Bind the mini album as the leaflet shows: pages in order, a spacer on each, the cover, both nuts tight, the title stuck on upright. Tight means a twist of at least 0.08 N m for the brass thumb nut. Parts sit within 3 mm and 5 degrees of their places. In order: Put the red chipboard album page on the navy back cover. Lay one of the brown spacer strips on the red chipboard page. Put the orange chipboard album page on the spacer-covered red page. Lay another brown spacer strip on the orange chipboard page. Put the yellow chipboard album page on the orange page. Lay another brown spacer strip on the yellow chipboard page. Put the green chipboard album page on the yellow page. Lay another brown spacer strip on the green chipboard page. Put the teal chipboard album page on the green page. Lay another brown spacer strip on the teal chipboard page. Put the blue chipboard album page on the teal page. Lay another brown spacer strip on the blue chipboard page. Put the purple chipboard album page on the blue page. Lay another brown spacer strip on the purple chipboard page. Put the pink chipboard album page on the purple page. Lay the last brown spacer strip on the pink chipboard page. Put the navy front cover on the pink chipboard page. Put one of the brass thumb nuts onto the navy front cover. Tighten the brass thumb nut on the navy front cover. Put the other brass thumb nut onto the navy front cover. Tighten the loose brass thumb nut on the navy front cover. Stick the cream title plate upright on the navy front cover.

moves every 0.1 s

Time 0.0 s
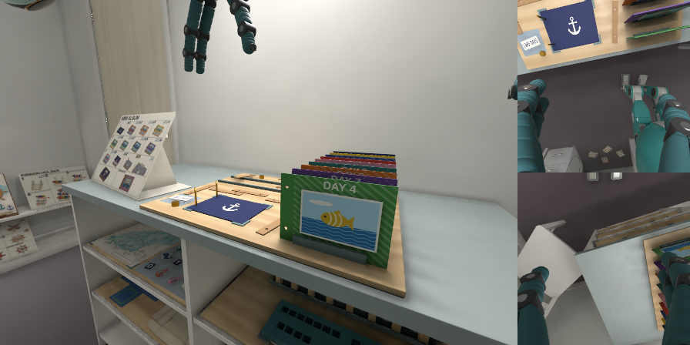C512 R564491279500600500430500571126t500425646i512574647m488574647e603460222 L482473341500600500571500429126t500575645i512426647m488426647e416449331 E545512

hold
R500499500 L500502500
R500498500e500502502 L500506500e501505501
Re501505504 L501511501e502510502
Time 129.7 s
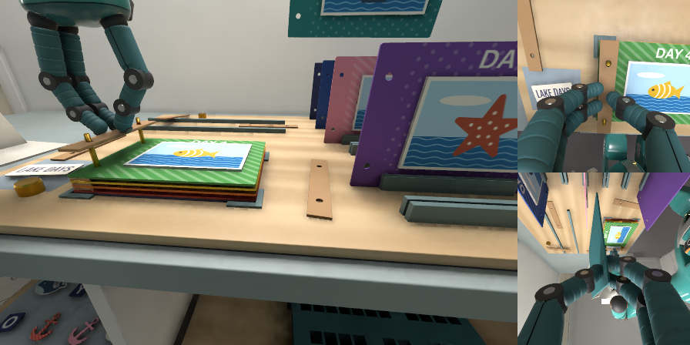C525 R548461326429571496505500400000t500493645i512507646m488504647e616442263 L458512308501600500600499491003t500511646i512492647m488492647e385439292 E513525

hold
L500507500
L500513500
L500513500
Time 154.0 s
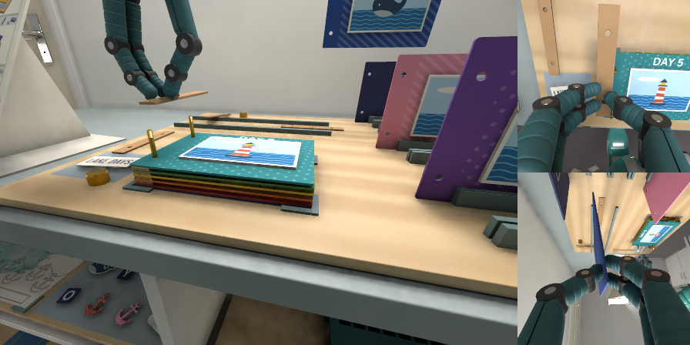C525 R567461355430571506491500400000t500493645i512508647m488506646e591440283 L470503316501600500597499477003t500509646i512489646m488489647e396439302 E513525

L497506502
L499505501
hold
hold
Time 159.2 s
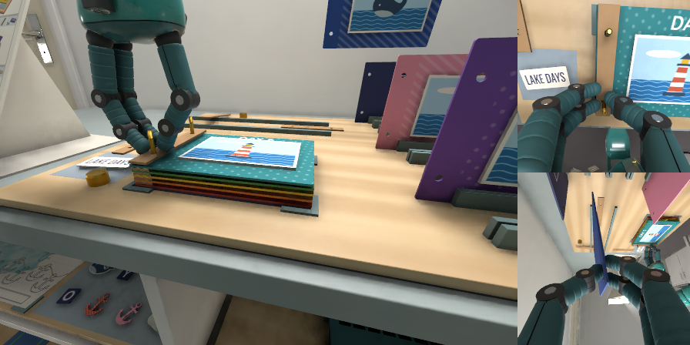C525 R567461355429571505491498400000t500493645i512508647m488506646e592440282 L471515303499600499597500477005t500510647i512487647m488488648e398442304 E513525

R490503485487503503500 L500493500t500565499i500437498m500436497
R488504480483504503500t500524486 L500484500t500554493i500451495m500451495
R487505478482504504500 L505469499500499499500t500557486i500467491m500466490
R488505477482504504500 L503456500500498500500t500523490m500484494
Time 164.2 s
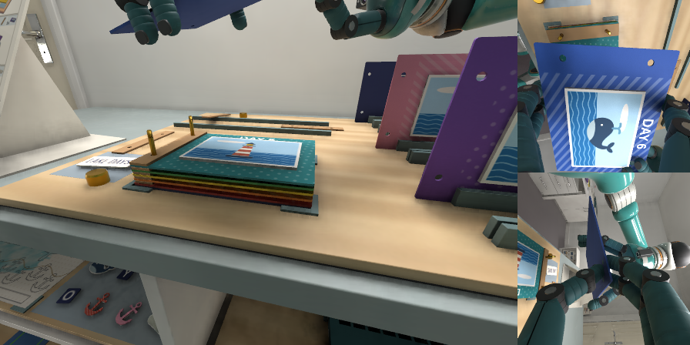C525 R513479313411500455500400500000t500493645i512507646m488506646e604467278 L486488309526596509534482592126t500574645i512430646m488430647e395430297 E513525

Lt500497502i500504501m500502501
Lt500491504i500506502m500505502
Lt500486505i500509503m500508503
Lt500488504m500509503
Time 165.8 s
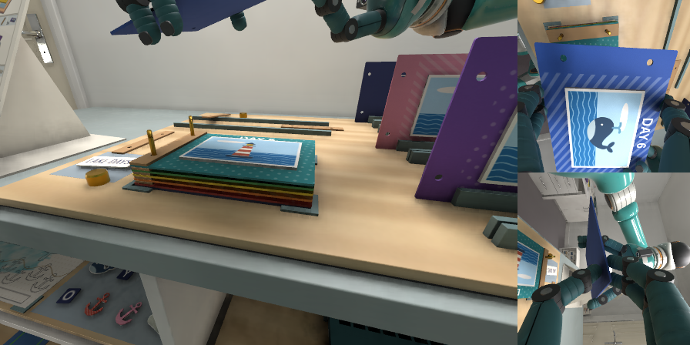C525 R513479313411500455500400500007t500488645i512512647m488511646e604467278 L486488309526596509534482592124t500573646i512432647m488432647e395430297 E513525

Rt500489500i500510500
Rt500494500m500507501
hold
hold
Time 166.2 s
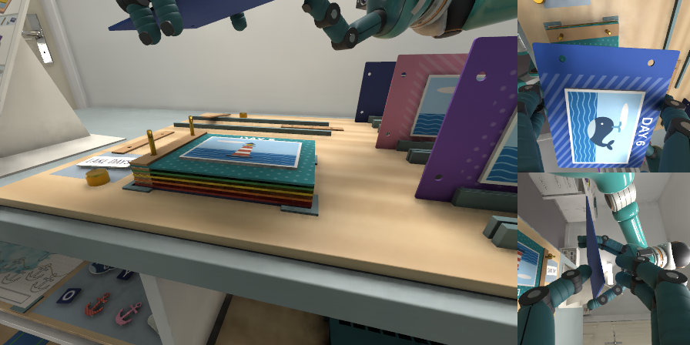C525 R513479313411500455500400500027t500477645i512522647m488522647e604467278 L486488309526596509534482592123t500573646i512432647m488432647e395430297 E513525

Rm500501500
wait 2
R504499502
R510497505
R519494508501500499500 L500501500
R528491511502500499500 L501502500
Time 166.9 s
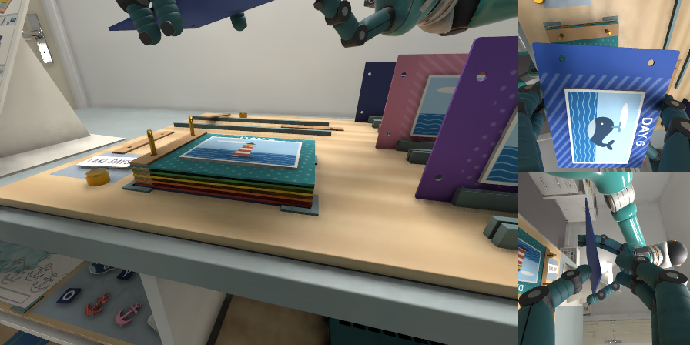C525 R517477315411500455500400500027t500477645i512522647m488522647e605466277 L486488309526596509534482592123t500573646i512432647m488432647e395430297 E513525

R530491510506500498500 L502510499498498503500
R527493505511500497500 L504523497496496508500e520496513
R523494500514499496500 L506534495495494512500
R521495498516499496500 L507539495494493514500
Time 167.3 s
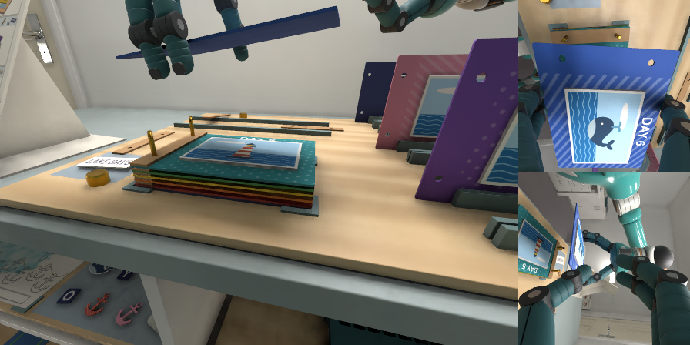C525 R529475317411511455496401485027t500477645i512522647m488522647e608461275 L487497308516599506530490595123t500573646i512432647m488432647e403429302 E513525

R520496497517499496500 L506537496494493513500
R520496497517499495500 L505528497496495510500
R518496497515499495500 L503517497498497506500
R513496497511499497500
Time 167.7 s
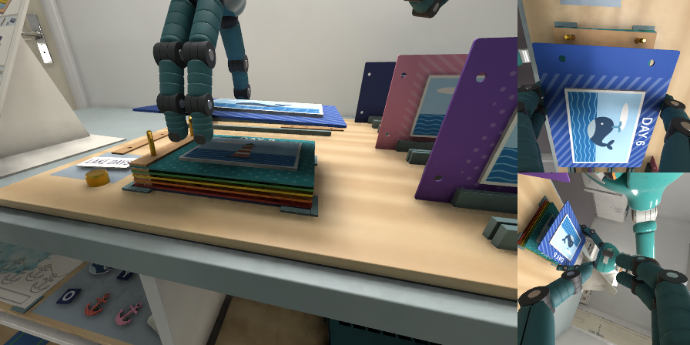C525 R538473316413527459489408462027t500477645i512522647m488522647e613456270 L489510306500600500523500597123t500573646i512432647m488432647e416432310 E513525

R508498499507499498500
hold
hold
L500500500t500491503i500509503
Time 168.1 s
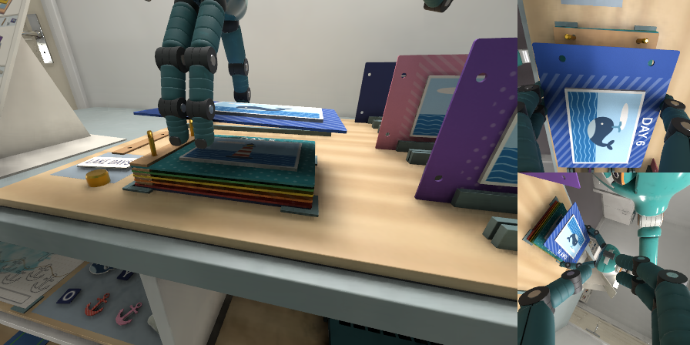C525 R540473316414531460488411456027t500477645i512522647m488522647e614455269 L489510306500600500523500597123t500573646i512433647m488432647e416432310 E513525

hold
L497501501500499499500
L492504502501499497500
L489506502501500496500
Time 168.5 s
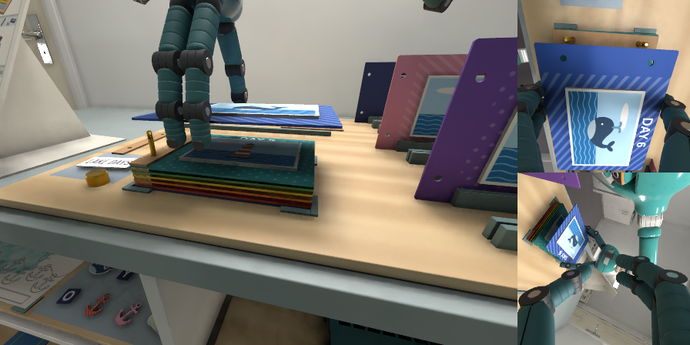C525 R540473316414531460488411456027t500477645i512522647m488522647e613455269 L487511307502600501523499597124t500573646i512432647m488432647e413433309 E513525

L489505501501500497500
L493504501501499498500
L497503500
L499504500
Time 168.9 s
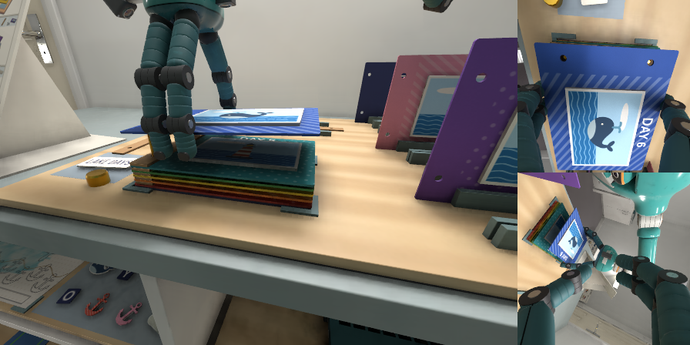C525 R540473316414531460488411456027t500477645i512522647m488522647e614455269 L484513307505600502522497598124t500573646i512432647m488432647e408434308 E513525

L500505500
L501507500
L500510500
L500513500e502502502
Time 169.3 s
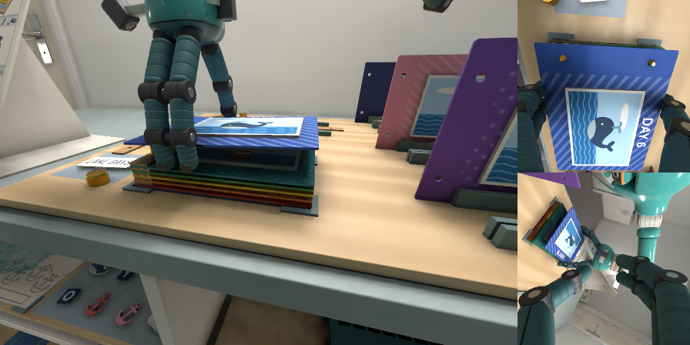C525 R540473316414531460488411456027t500477645i512522647m488522647e614455269 L484516307505600502522497598124t500573646i512432647m488432647e409436309 E513525

Re500496499 L500514500
L500510501
hold
R500500500
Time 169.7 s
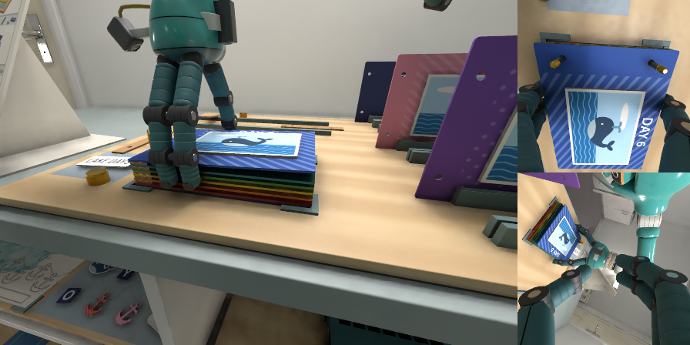C525 R540473316414531460488411456027t500477645i512522647m488522647e613454269 L484520307505600502522497598124t500573646i512432647m488432647e410437309 E513525

L500501500
hold
Lt500495502i500505501m500504501
Lt500499500i500500501m500500501
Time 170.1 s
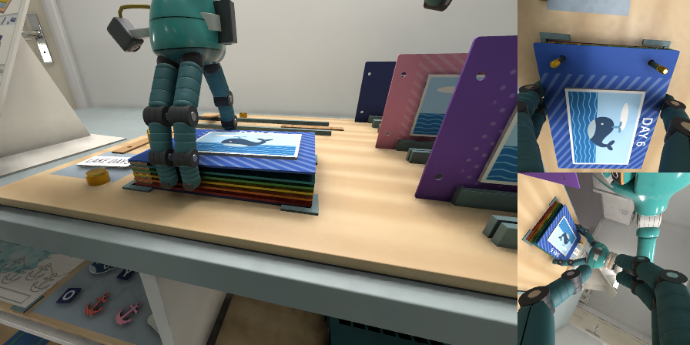C525 R540472316414531460488411456027t500477645i512522647m488522647e613454269 L484520307505600502522497598125t500573646i512432647m488432647e410437309 E513525

Lt500501500i500498500m500498500
Lt500503499i500498500m500498500
Lt500504498i500497500m500497500
Lt500507496i500491497m500491497
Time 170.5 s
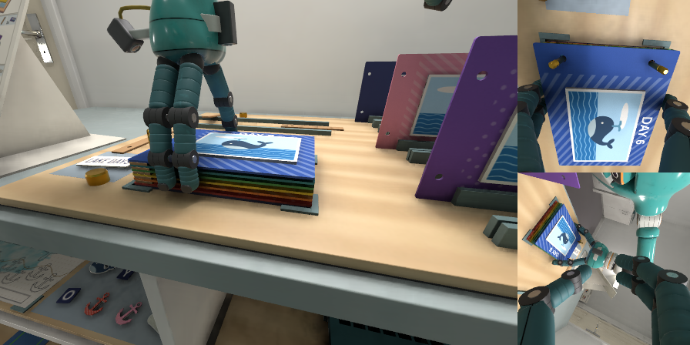C525 R540472316414531460488411456027t500477645i512522647m488522647e613454269 L484520307505600502522497598126t500577645i512429647m488428647e410437309 E513525

Lt500504497
Lt500502499
hold
hold
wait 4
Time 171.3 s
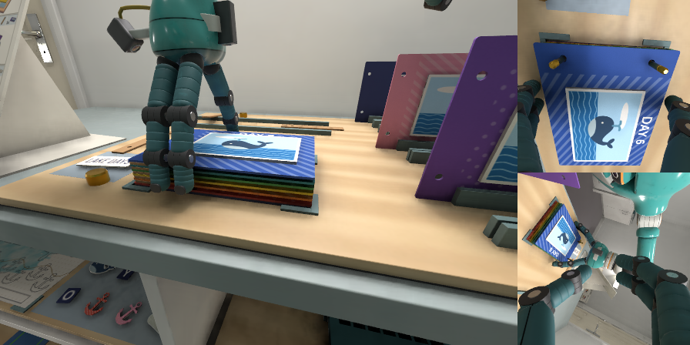C525 R540472316414531460488411456027t500477645i512522647m488522647e613454269 L484520307505600502522497598126t500581642i512421644m488421644e410437309 E513525

L500497500
L500493500
L500483500
L500470500
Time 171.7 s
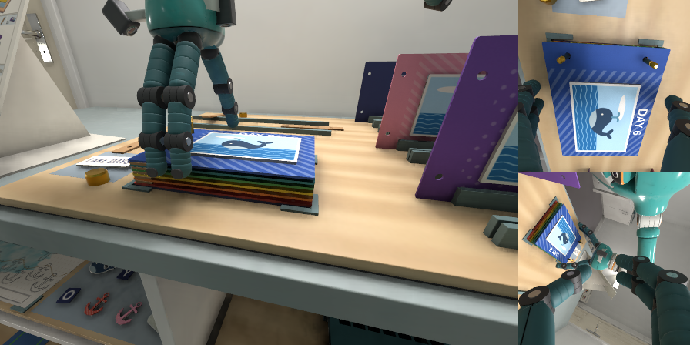C525 R540472316414531460488411456027t500477645i512522647m488522647e613454269 L484515307505600502522497598126t500581643i512421644m488421644e409435308 E513525

L500465500
L500470500
L500482500
L500493500
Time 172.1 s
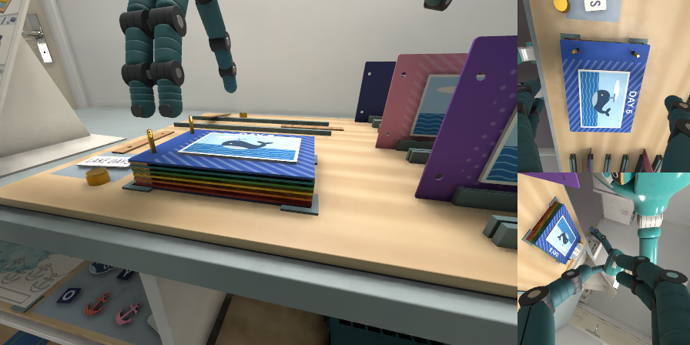C525 R540472316414531460488411456027t500477645i512522647m488522647e613454269 L484504307505600502522497598126t500581643i512421644m488421644e407431306 E513525

hold
hold
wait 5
R505500495504500499500 L507500508t500487503i500509503m500510503
R511500490508500498500 L515500518t500483503i500513503m500514503e515498507
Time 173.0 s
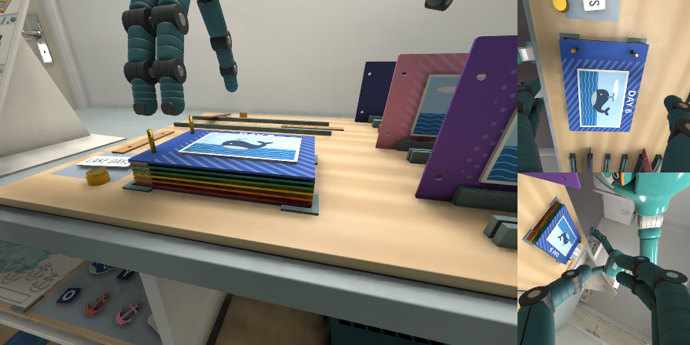C525 R540473315414533461487412454027t500477645i512522647m488522647e614453268 L485504309505600502522497598126t500578644i512423645m488423645e408431306 E513525

R519500484512500497500 L523499529499501501500t500487502i500511502m500511502e525499511
R523501480516499496500 L529499537t500491500i500512500m500511500e533503514
R525501478518499495500 L532500540500500501500t500493500i500512500m500511500e537504514
R525500478518499495500 L533500540500500501500i500512500m500511500
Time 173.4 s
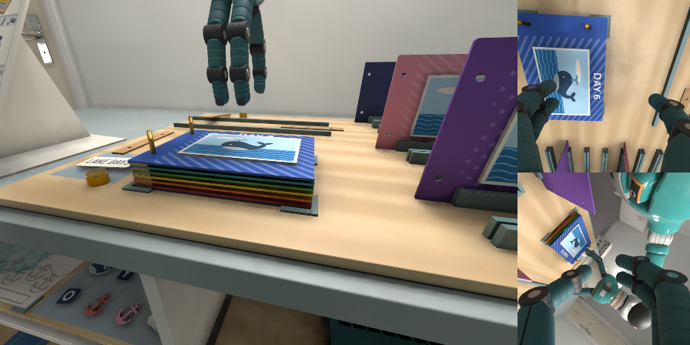C525 R549473307416546469483425436027t500477645i512522647m488522647e623449255 L497504323504600500523499597105t500561645i512440647m488440647e421432312 E513525

R525500477518499495500 L533500540500500501500t500496500i500512500m500512500
R525501477518499495500 L533500541501500501500t500496500i500512500m500512500
R525501478518499495500 L533500541501500501500t500494500i500512500m500512500
R525501478518499495500 L533499541501500501500t500492500i500512500m500512500
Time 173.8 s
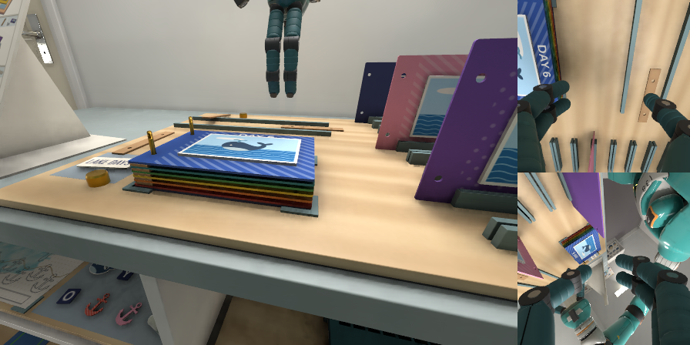C525 R560474298421559483479447418027t500477645i512522647m488522647e630446238 L512504341502600499523500597085t500556646i512454647m488454647e440436316 E513525

R524501478517498495500 L532500540501500501500t500491500i500512500m500512500
R524501478517499495500 L531500538501500501500t500490500i500512500m500512500
R524502478517499495500 L525500531t500490500i500512500m500512500
R525504477517499495500 L518499523t500491500i500512500m500512500
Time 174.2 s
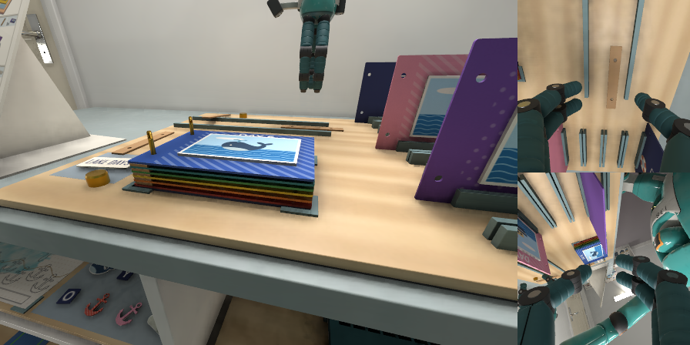C525 R571475288426567499477472407027t500477645i512522647m488522647e633443218 L524504356500600499523501597059t500544646i512469647m488468647e461443316 E513525

R526513475517499496500 L510499513t500489500i500512500m500512500
R527524475515499496500 Lt500488500i500511500m500511500
R522525479512499497500 Lt500488500i500505500m500506500
R516519484509499497500e493498472 Lt500488500i500504500m500504500
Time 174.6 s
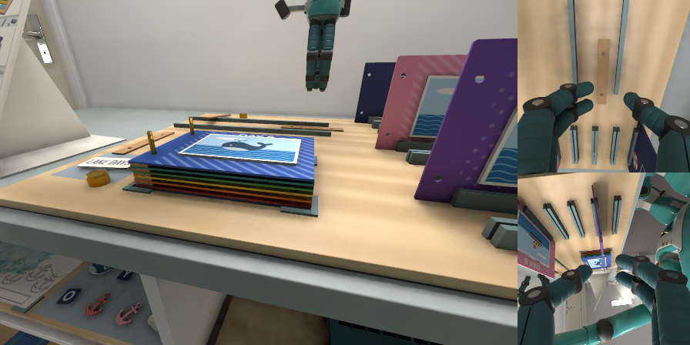C525 R582483279430570513477495403027t500477645i512522647m488522647e631440197 L527504359500600500523500597032t500531646i512481647m488481647e466445315 E513525

R509511491e497501485 Lt500488500
Lt500497499i500504499m500504499
R500501500500500500500 Lt500497500i500501500m500501500
Lt500497499i500501499m500502499
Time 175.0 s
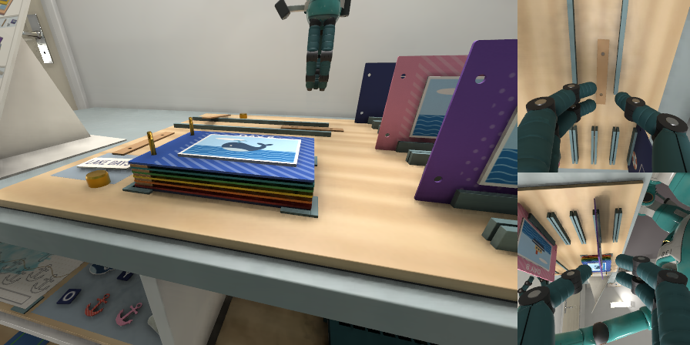C525 R584486276431571516477500403027t500477645i512522647m488522647e630440193 L527504359500600500523500597021t500522645i512484646m488484646e466445315 E513525

R500500501 L500501500t500498500i500501500m500501500
R498503503 L500507499
R494508505 L499516498t500497499i500503499m500503499
R488513507 L498528498t500499500i500499500m500499500
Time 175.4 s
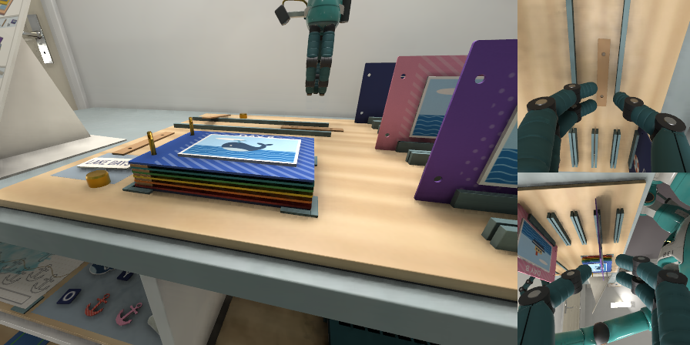C525 R583488278431571516477500403027t500477645i512522647m488522647e630440195 L527507359500600500523500597017t500519645i512485646m488485646e465446315 E513525

R484517509 L498537498t500497499i500502499m500502499
R483518508 L498535498t500496499i500503499m500503499
R484517505 L499527499
R487513503 L499516500500500501500t500500501i500499501m500499501
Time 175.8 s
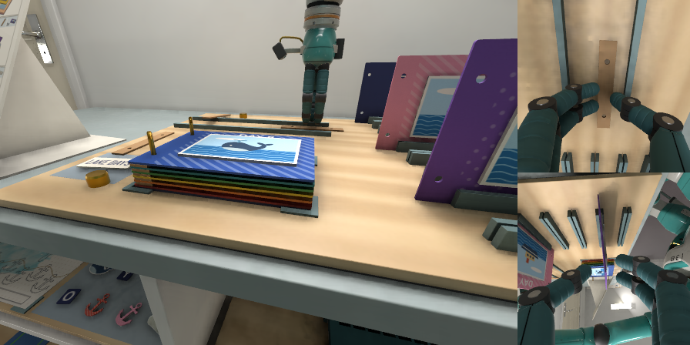C525 R576495281431571516477499403027t500477645i512522647m488522647e632441200 L526521358500600500523500597011t500515644i512488645m488488645e464453317 E513525

R491509502 L500508500t500501501i500499501m500499501
R496505501 L500503500t500501501i500498501m500498501
hold
Lt500500501m500498501
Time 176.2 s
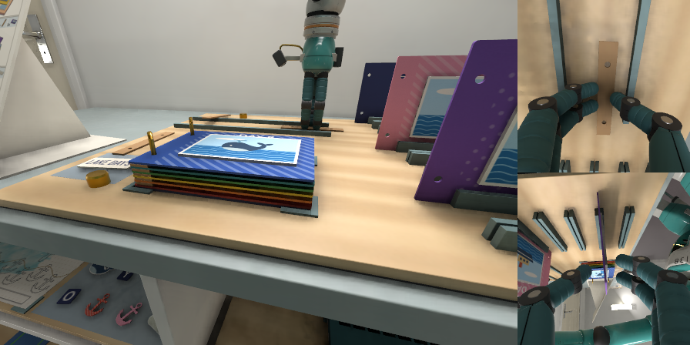C525 R574498281431571516477500403027t500477645i512522647m488522647e632441202 L526523358500600500523500597013t500516645i512486646m488486646e464454317 E513525

R500500500
L500502499m500498501
Lt500501501
Lm500498501
Rt500505500i500495500m500495500 Lt500495500i500504500m500504500
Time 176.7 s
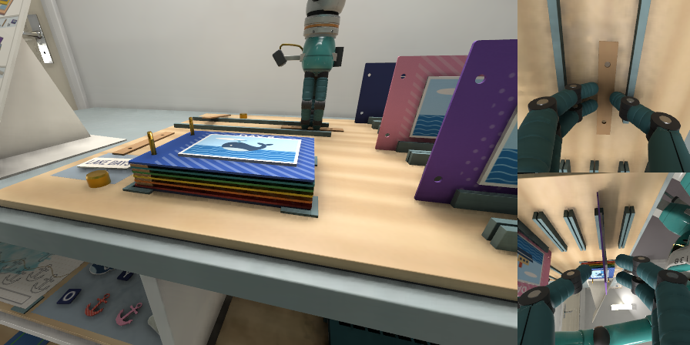C525 R574498281431571516477500403027t500477645i512522647m488522647e632442202 L526523358500600500523500597013t500516646i512486646m488486647e464454317 E513525

Lm500505500
Ri500495500m500495500 Lt500494500
Rt500505500i500495500m500495500 Lt500494500i500504501m500501500
Ri500495500m500495500 L500503499t500493499i500504500
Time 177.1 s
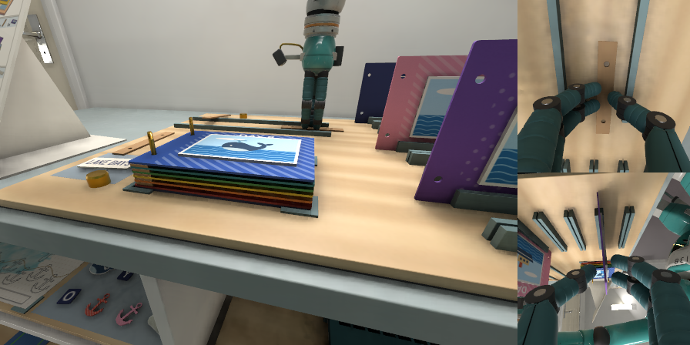C525 R574498281431571516477500403015t500484645i512515647m488516647e632442202 L526523358500600500523500597006t500512647i512489647m488488647e464454317 E513525

Rt500504500i500495500m500495500 Lt500492499i500505500
Rt500505500i500495500m500495500 Li500506500
Ri500495500m500495500 Lt500495498i500504499m500503499
Rt500505500i500495500m500495500 Lt500493496i500505497m500505498
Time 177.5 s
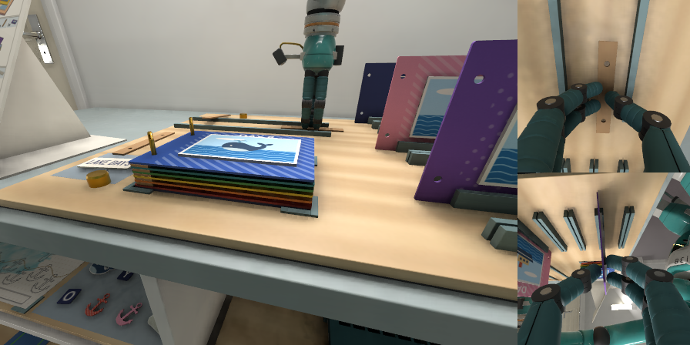C525 R574498281431571516477500403003t500489645i512509647m488510647e632442202 L526522358500600500523500597003t500510647i512490648m488490646e464454317 E513525

Rt500505500i500495500m500494500
Rt500505500i500495500m500495500
Rt500506497i500494497m500495497
Rt500515491i500487493m500489493
Rt500523486i500482490m500483490
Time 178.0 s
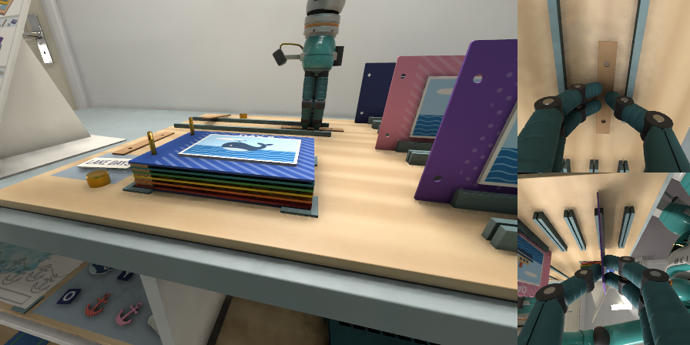C525 R574498281431571516477500403000t500492645i512506646m488506646e632441202 L526523358500600500523500597003t500510646i512490647m488490646e464454317 E513525

R500498500t500523486m500483491 L500503499
R500493500t500523486i500482491m500482491 L500501499
R500484500501500500500 L500494499
R500473501 L500481499
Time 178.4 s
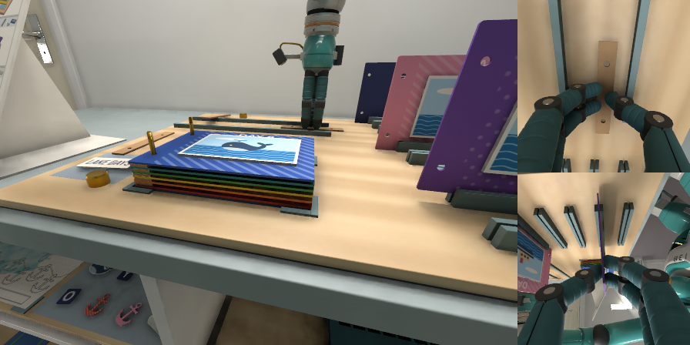C525 R574495281431571516477500403000t500493645i512506646m488506646e632441201 L526522358499600500523500597003t500510646i512490647m488490646e464453317 E513525

R500462500 L499466499
R500456500t500521488i500483492m500484492 L497458498
R501453500t500516491i500487494m500487494 L491462494499501499500
R500452500 L481477485499504499500e470477502
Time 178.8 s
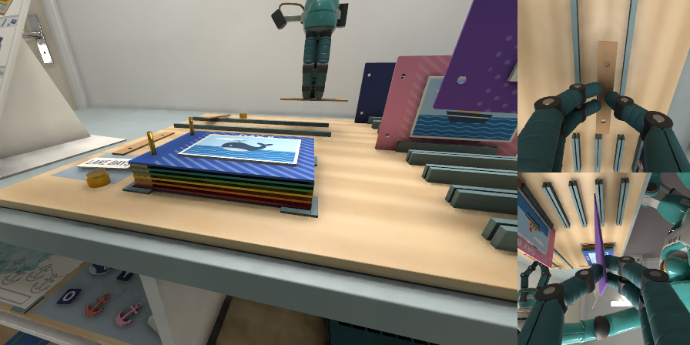C525 R574476281431571517477501403000t500493644i512506646m488506646e631440200 L524506357500600500524500597003t500510646i512490647m488490646e461445316 E513525

R500457501t500518490i500485493m500486493 L475490481500508500500
R499468501t500520489i500483492m500484492 L475497482500513500500
R500481500i500484492 L478500484499517500500
R500492500t500517491i500486493m500487494 L480500485499518500500
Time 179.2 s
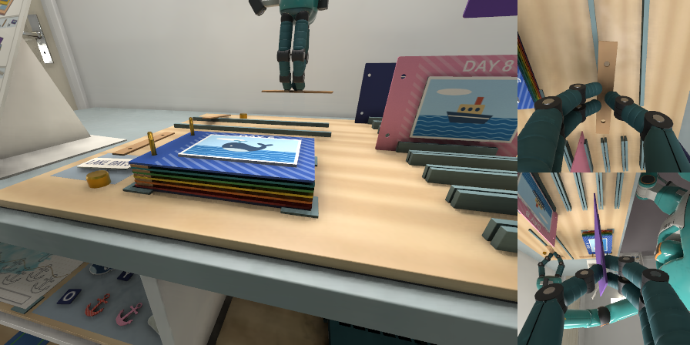C525 R574462281431571517477500403000t500493644i512506646m488506646e632440202 L514504349500600500541500591003t500510646i512490647m488490646e446439317 E513525

R500498500 L480500485500518501500
L479500485500518501500
L479500484499518500500
L480500485499518500500
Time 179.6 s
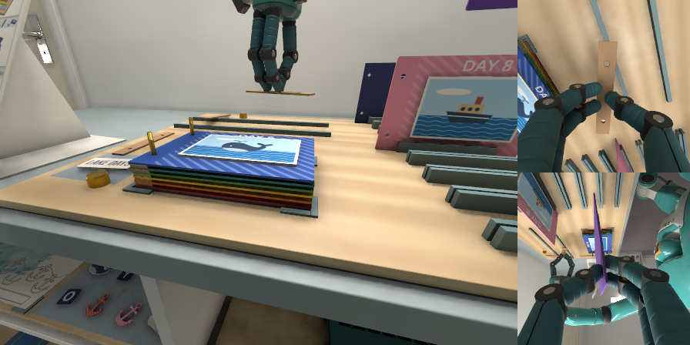C525 R574461281431570516477500403000t500493644i512506646m488506646e632440202 L505504343500600500564500577003t500510646i512490647m488490646e434438316 E513525

L480500485500518500500
L480500485500518500500
L479499485499518500500
L479499485499519500500
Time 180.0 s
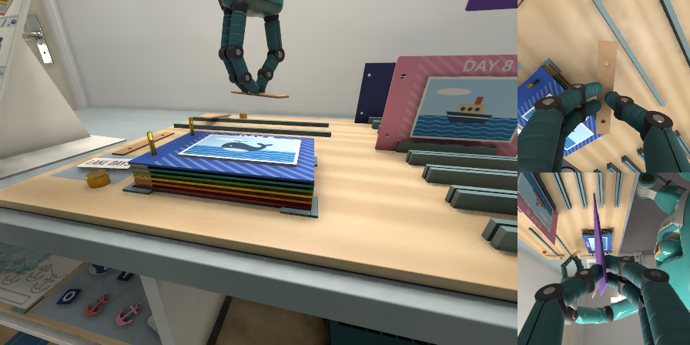C525 R574462281431570516477500403000t500493644i512506646m488506646e632440202 L496503336500600500582500557003t500510646i512490647m488490646e424438314 E513525

L480500485500519500500
L480500485500518500500e479497492
L480500485500518501500
L480500485500518500500
